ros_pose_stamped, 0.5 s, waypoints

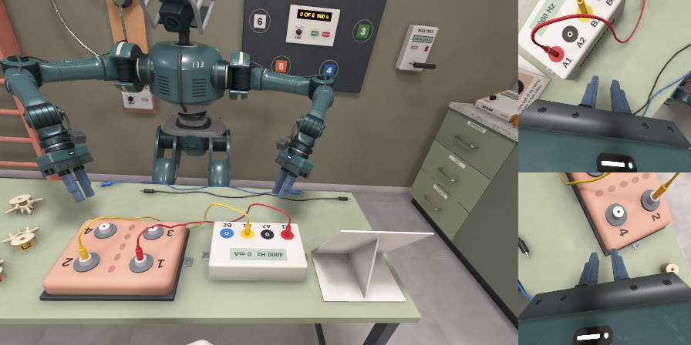R 581 -173 107, 34 39 -86, 94 -23 26, 23. L 529 345 101, 33 -35 -88, -89 -43 -16, 23. Base. Camera 1154 215 564, -84 9 -53, 5 100 9
right_pose: {position: {x: 0.5805, y: -0.1727, z: 0.1070}, orientation: {x: -0.738, y: -0.619, z: -0.264, w: 0.043}}
right_gripper: {position: 0.0231}
left_pose: {position: {x: 0.5288, y: 0.3455, z: 0.1013}, orientation: {x: 0.809, y: -0.532, z: 0.241, w: 0.059}}
left_gripper: {position: 0.0233}
base: {forward: 0.0000, left: 0.0000, turn_left: 0.000}

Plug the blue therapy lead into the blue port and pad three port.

right_pose: {position: {x: 0.4554, y: -0.1989, z: 0.0868}, orientation: {x: -0.632, y: -0.769, z: -0.061, w: -0.071}}
left_pose: {position: {x: 0.4364, y: 0.4009, z: 0.0856}, orientation: {x: 0.766, y: -0.640, z: 0.032, w: -0.045}}
left_gripper: {position: 0.0239}
base: {forward: -0.0001, left: 0.0000, turn_left: 0.000}
